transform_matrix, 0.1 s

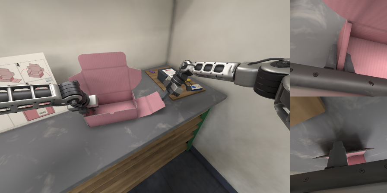R 551 -197 830, 0 55 -84, -100 -4 -2, 0. L 557 176 823, 50 3 -86, 5 -100 0, 10. Base. Head -11 39. Camera 122 -17 1217, 76 -15 -63, -20 -98 0
right matrix: 0.042 -0.999 -0.001 0.551 -0.835 -0.035 0.549 -0.197 -0.549 -0.022 -0.836 0.830; gripper: 0.000
left matrix: 0.862 0.049 0.504 0.557 0.041 -0.999 0.027 0.176 0.505 -0.002 -0.863 0.823; gripper: 0.010
base: 0.000 0.000 0.000
head: -0.200 0.680

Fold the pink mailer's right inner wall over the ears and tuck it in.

right matrix: 0.039 -0.999 0.026 0.551 -0.792 -0.015 0.611 -0.186 -0.610 -0.044 -0.791 0.830
left matrix: 0.857 0.047 0.514 0.556 0.039 -0.999 0.027 0.174 0.514 -0.003 -0.858 0.808; gripper: 0.009
head: -0.198 0.680
